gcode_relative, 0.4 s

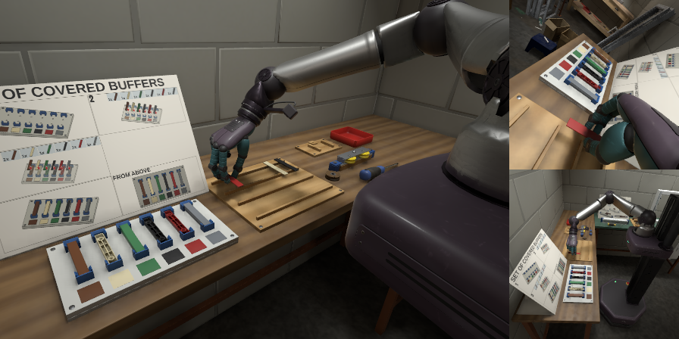R 532 98 57, -1 4 -100, -11 99 4, 10, tips 15 34 124, 24 59 126, 6 59 125, -10 41 57, -21 41 52. Base. Camera -33 405 398, 74 -50 -45, -53 -85 6

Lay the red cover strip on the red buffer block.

G91 G1 X-34.5 Y86.4 Z-0.5 A0.0 B-0.2 C0.5 S0.0
M100 (ring) 0.1 1.6 -1.1
M100 (little) -0.6 1.3 -1.2
